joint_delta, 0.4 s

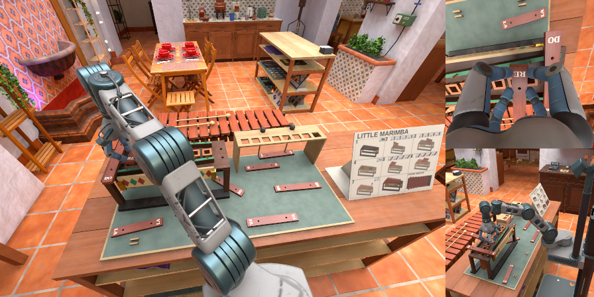R joints -51 14 33 49 -1 99 1, 523 401 272, -1 -1 -100, 79 61 -1, 44, tips 0 -32 156, 31 0 157, 0 31 157, -32 0 157. Torso joints 586. Base. Head -8 43. Camera 22 152 724, 73 -10 -68, -14 -99 0

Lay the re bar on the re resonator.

R529444582382507529445486t500518492i471500486m498471486r530500486 B500500500
